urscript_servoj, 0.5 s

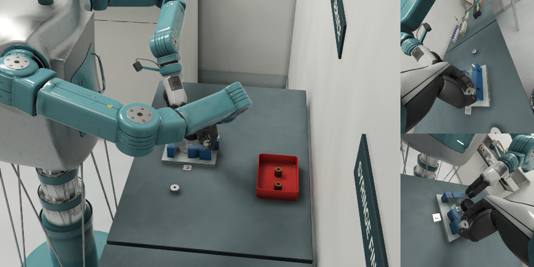R joints 83 18 -88 68 116 -78 -82, 472 -43 72, 1 -1 -100, -59 81 -2, 17, tips 14 31 124, 24 63 126, 6 63 125. L joints 83 41 -97 128 50 -54 39, 367 45 71, 0 1 -100, -52 85 1, 17, tips 16 -30 124, 24 -61 125, 6 -62 125. Torso joints 344. Base. Camera 600 -1296 1062, -9 79 -61, 99 12 0
servoj([1.4527, 0.3195, -1.5274, 1.1790, 2.0188, -1.3544, -1.4379]) # right
rq_move(211) # right
set_thumb([0.014, 0.031, 0.124]) # right
set_index([0.024, 0.063, 0.126]) # right
set_middle([0.006, 0.063, 0.125]) # right
servoj([1.4430, 0.7102, -1.6954, 2.2415, 0.8804, -0.9433, 0.6789]) # left
rq_move(211) # left
set_thumb([0.016, -0.030, 0.124]) # left
set_index([0.024, -0.061, 0.125]) # left
set_middle([0.006, -0.062, 0.125]) # left
set_torso([0.344])
set_base([0.000, 0.000, 0.0000])

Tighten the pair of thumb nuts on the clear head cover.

servoj([1.5149, 0.5718, -1.6703, 1.6583, 1.6641, -0.7897, -0.4116]) # right
rq_move(249) # right
set_thumb([0.017, 0.046, 0.119]) # right
set_index([0.022, 0.054, 0.123]) # right
set_middle([0.006, 0.055, 0.122]) # right
servoj([1.5526, 0.6391, -1.7515, 1.9214, 1.7949, -0.8342, -0.6896]) # left
rq_move(251) # left
set_thumb([0.016, -0.045, 0.119]) # left
set_index([0.023, -0.053, 0.123]) # left
set_middle([0.006, -0.056, 0.122]) # left
